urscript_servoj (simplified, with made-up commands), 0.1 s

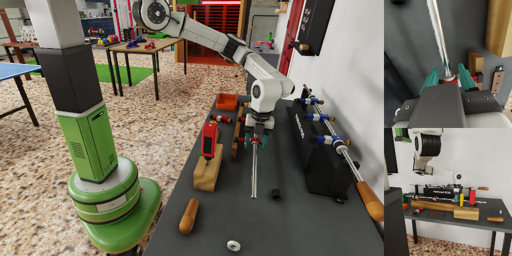R joints -43 70 105 95 -68 -78 33, 754 -73 900, 0 0 -100, -100 0 0, 50. Torso joints 544. Base. Camera 693 -782 1366, -23 83 -50, 96 26 0
servoj([-0.7544, 1.2207, 1.8382, 1.6609, -1.1898, -1.3568, 0.5771])
rq_move(118)
set_torso([0.544])
set_base([0.000, 0.000, 0.0000])

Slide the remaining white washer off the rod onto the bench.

servoj([-0.7545, 1.2169, 1.8403, 1.6575, -1.1855, -1.3533, 0.5785])
set_base([0.000, 0.000, 0.0002])
